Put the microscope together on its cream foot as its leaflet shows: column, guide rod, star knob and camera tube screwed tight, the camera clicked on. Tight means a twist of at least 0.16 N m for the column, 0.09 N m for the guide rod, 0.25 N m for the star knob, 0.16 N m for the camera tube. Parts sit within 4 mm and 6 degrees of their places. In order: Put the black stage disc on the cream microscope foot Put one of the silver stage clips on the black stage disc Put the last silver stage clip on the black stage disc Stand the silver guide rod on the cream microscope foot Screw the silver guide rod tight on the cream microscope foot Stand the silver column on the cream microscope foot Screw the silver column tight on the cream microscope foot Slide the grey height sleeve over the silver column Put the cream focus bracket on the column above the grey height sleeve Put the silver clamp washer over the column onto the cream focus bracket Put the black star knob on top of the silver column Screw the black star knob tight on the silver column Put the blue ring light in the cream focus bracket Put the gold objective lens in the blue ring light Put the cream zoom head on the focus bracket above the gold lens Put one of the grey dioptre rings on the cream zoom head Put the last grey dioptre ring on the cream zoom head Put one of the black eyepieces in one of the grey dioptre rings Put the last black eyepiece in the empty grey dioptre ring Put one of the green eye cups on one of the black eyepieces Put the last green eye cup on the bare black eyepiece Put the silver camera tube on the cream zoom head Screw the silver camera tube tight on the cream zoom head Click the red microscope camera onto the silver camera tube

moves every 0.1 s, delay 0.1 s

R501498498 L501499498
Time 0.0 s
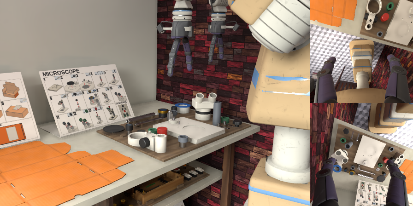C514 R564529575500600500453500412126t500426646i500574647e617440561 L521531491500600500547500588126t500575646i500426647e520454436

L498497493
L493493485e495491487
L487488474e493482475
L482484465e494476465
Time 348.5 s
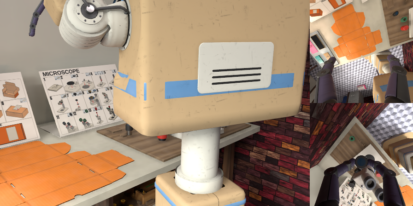C514 R575527568501598518492518402026t500479646i500521646e617452523 L428503483500600500590500543126t500575646i500426647e430435426

R477478478494531507500e482483491
R477478479494531506500e482484492
R479481481494528505500e483488494
R482485484494523504500e486491496
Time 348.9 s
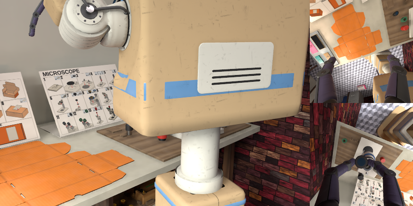C514 R566518560498599511449508415026t500479646i500521646e611446519 L428503483500600500590500543126t500575646i500426647e430435426

R485496491495517503500e487495499
R487506498497512502500e488501504
R490513502
R493513504
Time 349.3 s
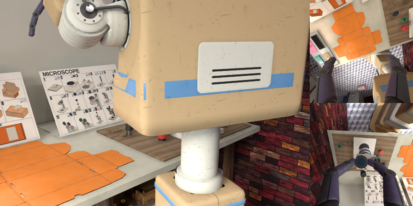C514 R559516556496600505428501431026t500479646i500521646e606443519 L428503483500600500590500543126t500575646i500426647e430435426

R496508502
hold
hold
hold
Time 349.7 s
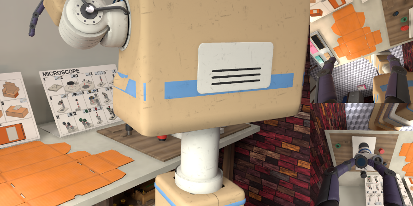C514 R557520558496600505427500432026t500479646i500521646e604445521 L428503483500600500590500543126t500575646i500426647e430435426

hold
hold
R501499499
R502500499
hold
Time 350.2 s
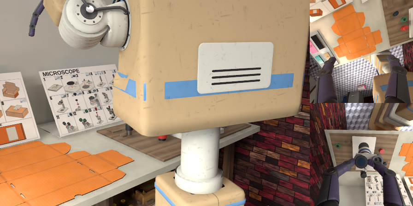C514 R557520558496600505427500432026t500479646i500521646e605445521 L428503483500600500590500543126t500575646i500426647e430435426

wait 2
R501499499
R502500500500501500500
R503502500
R503503501
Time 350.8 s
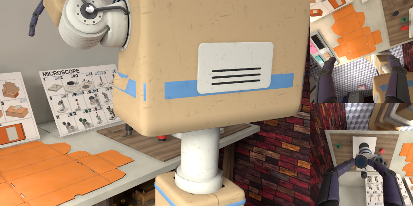C514 R558521558496600505427500432026t500479646i500521646e605446521 L428503483500600500590500543126t500575646i500426647e430435426

R501504501
R500504501501500500500
R498503501
R498503501
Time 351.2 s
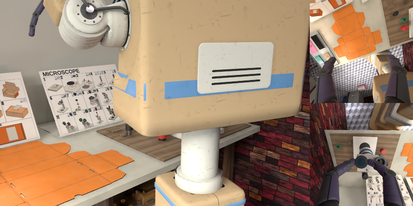C514 R558523559496600505427500432026t500479646i500521646e606447522 L428503483500600500590500543126t500575646i500426647e430435426

R498504501
R498504500
R498503500
R499503501
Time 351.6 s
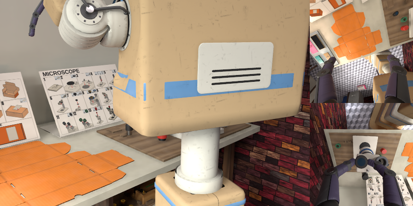C514 R557525560496600505426500432026t500479646i500521646e605448523 L428503483500600500590500543126t500575646i500426647e430435426

R499504501
R499504501
R499502500
hold
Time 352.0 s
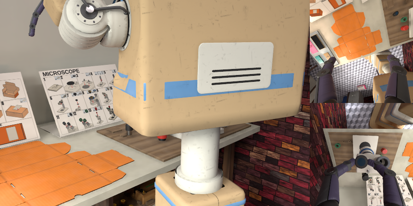C514 R556527561496600505427501432026t500479646i500521646e604449524 L428503483500600500590500543126t500575646i500426647e430435426

R500499499
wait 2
Rt500509497i500488496
Rt500499500i500499500
Rt500498500i500502500
Rt500496500i500504500
Rt500491500i500509500
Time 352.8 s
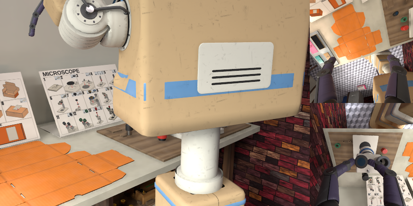C514 R556527561496600506427501432030t500476646i500523647e604449525 L428503483500600500590500543126t500575646i500426647e430435426

Ri500509500
R500498498i500506500
Ri500502500
hold
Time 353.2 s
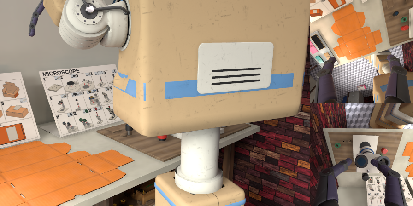C514 R556527561496600506427501432047t500468646i500531647e604449525 L428503483500600500590500543126t500575646i500426647e430435426

hold
R502494497
R505486493
R502479489501499501500
R495477487502498503500
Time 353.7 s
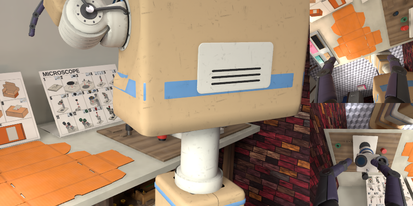C514 R557524559495600506427501432047t500468646i500531647e605448523 L428503483500600500590500543126t500575646i500426647e430435426

R485479487504496506500
R475482487506495508500
R467490489507495508500e498497498
R463501494506496507500e490500503
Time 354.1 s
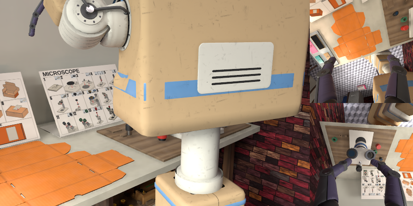C514 R549516555486598512431499428047t500468646i500531647e608445520 L428503483500600500590500543126t500575646i500426647e430435426

R461512499504497506500
R460523504503497505500
R458528506503498504500
R457531507503498504500
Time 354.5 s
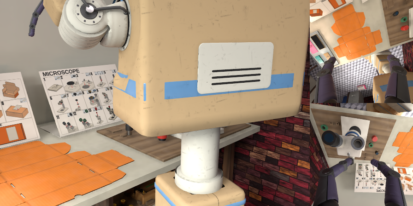C514 R533522555479596517434499425047t500468646i500531647e601446523 L428503483500600500590500543126t500575646i500426647e430435426

R456532507503498504500
R456532508504498504500
R455533508504498504500
R457532507504498504500e461521508
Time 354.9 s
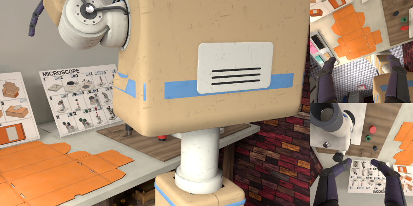C514 R515535558475595520436499423047t500468646i500531647e586453529 L428503483500600500590500543126t500575646i500426647e430435426

R456533508504498504500
R456532508504498504500
R457534507504498504500
R459536505504498504500
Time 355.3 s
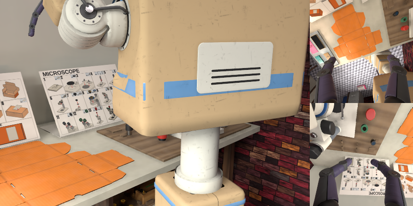C514 R496549562470593523438499421047t500468646i500531647e570463531 L428503483500600500590500543126t500575646i500426647e430435426

R464539501503499504500
R470544495503499503500
R479548489
R487550483e480534496
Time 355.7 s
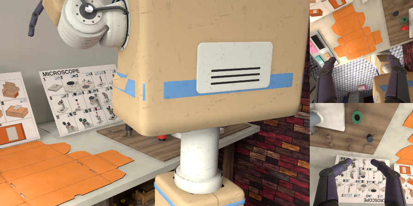C514 R482566561466591525440500420047t500468646i500531647e556477531 L428503483500600500590500543126t500575646i500426647e430435426

R494549480501500501500e486535498
R497543481e492536500
R497535486e496536500 Le500501504
R497527493e496531498
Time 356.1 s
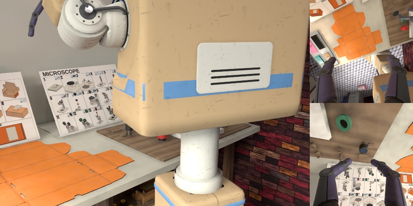C514 R478585554465590526440500420047t500468646i500531647e550490530 L428504483500600500590500543126t500575646i500426647e430435426

R498517498e495521497
R500507500e498509498
R501500500e499503499
Re499500499
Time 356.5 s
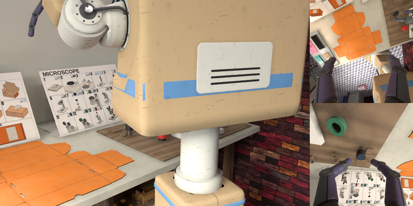C514 R477591553465590526440500420047t500468646i500531647e548499529 L428504483500600500590500543126t500575646i500426647e430435426

hold
hold
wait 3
R503498500
hold
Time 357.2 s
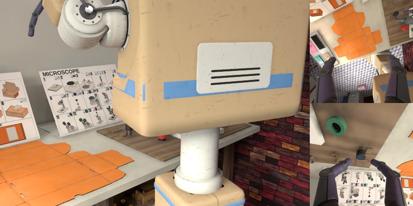C514 R477591553465590526440500420047t500468646i500531647e548498529 L428503483500600500590500543126t500575646i500426647e430435426

hold
hold
R499505501
R496511503e496519495
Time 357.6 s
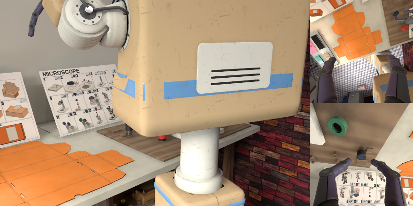C514 R477591553465590526440500420047t500468646i500531647e549498530 L428503483500600500590500543126t500575646i500426647e430435426

R494516504500500501500
R494517505
R495515504
R497512503e493518491
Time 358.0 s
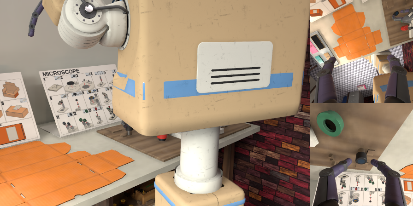C514 R474598556465590526440499420047t500468646i500531647e546506527 L428504483500600500590500543126t500575646i500426647e430435426

R499506501e496514495
hold
hold
hold
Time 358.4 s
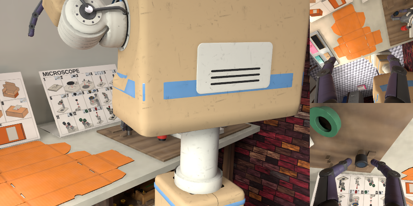C514 R473601556465590526440500420047t500468646i500531647e545510525 L428504483500600500590500543126t500575646i500426647e430435426

Rt500505500i500495500
hold
Rt500505500i500495500
Rt500505500i500495500
Rt500505500i500495500
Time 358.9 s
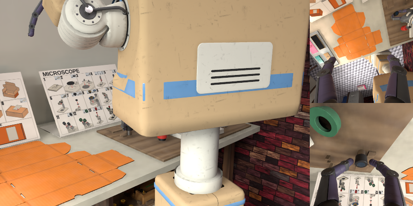C514 R473601556465590526440500420038t500473646i500527647e545510525 L428503483500600500590500543126t500575646i500426647e430435426

Rt500505500i500495500
Rt500505500i500495500
Rt500501500i500499500
Rt500506498i500490497
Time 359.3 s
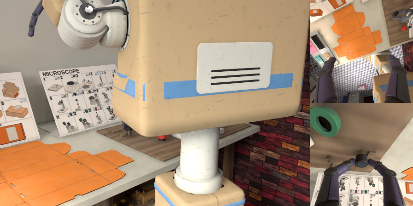C514 R473601556465590526440500420028t500478646i500523647e545510525 L428503483500600500590500543126t500575646i500426647e430435426

Rt500512495i500481492
Rt500516494i500475490
Rt500516494
R502496499t500516494
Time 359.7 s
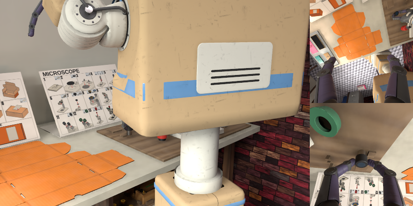C514 R473601556465590526440500420026t500479646i500521646e545510525 L428504483500600500590500543126t500575646i500426647e430435426

R503487499501499500500
R504478498501497499500
R508470495502491497500
R513466490504484495500
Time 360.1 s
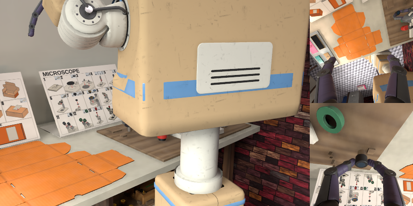C514 R474595556465590526442501418026t500479646i500521646e546507527 L428503483500600500590500543126t500575646i500426647e430435426

R519462486506476492500
R524459483506470490500
R526457482507467490500e518453507
R527455482507465490500
